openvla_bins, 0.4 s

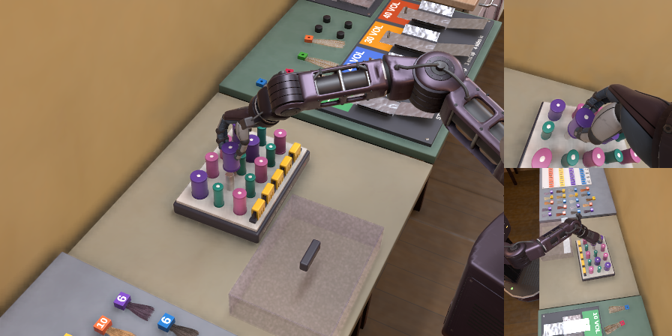R -42 -38 1318, -19 81 56, -63 -54 56, 29, tips 13 18 104, 19 61 105, 5 60 105, -8 35 48, -18 35 43. Base. Camera 1049, -1 -71 -70

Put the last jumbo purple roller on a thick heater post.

127 130 130 128 128 128 46 128 128 128 128 128 128 128 128 128 127 129 127 128 129 128 128 128 128
